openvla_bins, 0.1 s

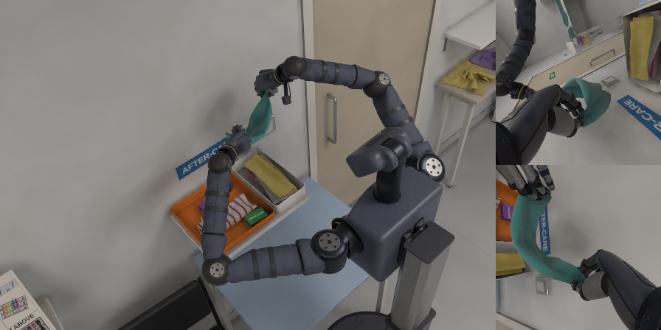R 73 -256 1658, 16 23 96, -98 -5 17, 0, tips 16 41 123, 21 57 125, 4 55 125, -12 51 121, -27 53 110. L -53 -90 1590, -34 -37 86, -93 29 -24, 2, tips 15 -42 121, 21 -58 124, 4 -60 125, -13 -56 122, -28 -58 109. Base. Camera 1763, -13 -69 -71

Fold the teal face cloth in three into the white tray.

127 126 124 139 128 123 0 128 128 128 128 128 128 128 128 128 128 128 128 128 128 128 129 132 131 127 129 128 0 128 128 128 128 128 128 128 128 128 128 128 128 128 128 128 128 128 128
